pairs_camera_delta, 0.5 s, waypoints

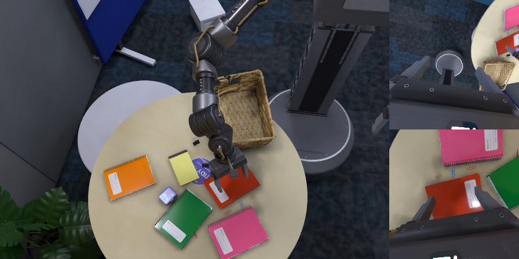R 131 177 1109, 25 72 64, -87 46 -19, 94. L 518 3 807, 6 47 88, -98 -13 14, 110. Camera 1879, -6 -47 -88

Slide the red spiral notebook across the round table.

R: position x=+5 y=+22 z=+43 rotation rx=+0.0 ry=+0.1 rz=+0.1 | L: position x=+0 y=+0 z=+0
